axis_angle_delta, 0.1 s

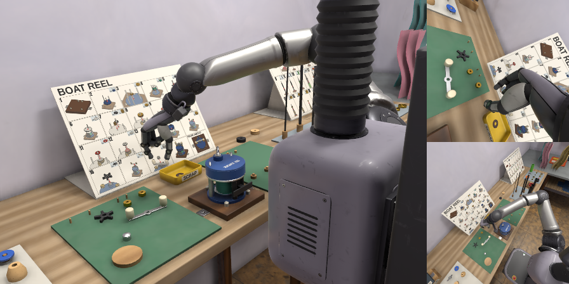R 513 -36 109, -1 -1 -100, 87 50 -2, 17, tips 13 18 105, 13 60 105, 5 36 62, -8 34 55. Base. Camera -158 409 429, 69 -64 -35, -69 -72 -5

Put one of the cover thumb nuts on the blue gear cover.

position: 3.1 2.6 -4.0; rotation: 0.03 -0.07 1.00 6.5; gripper: 1.7; thumb: 0.0 0.1 0.0; index: 0.0 -0.3 0.0; middle: 0.0 0.0 0.0; ring: 0.0 0.0 0.0
base: 0.0 0.0 0.0
